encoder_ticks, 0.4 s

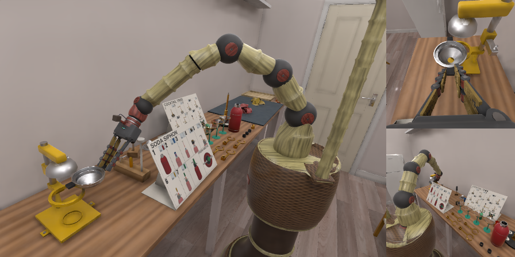R joints -8 40 18 74 68 40 73, 810 276 195, 32 64 -70, 89 -45 0, 21. Torso joints 296. Base. Camera 442 913 652, 7 -92 -39, -99 -10 7
1956,2504,2257,2884,2816,2498,2879,21,296,0,0,2048

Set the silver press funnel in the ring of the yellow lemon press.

1937,2597,2210,2785,2774,2501,2957,0,296,0,0,2048
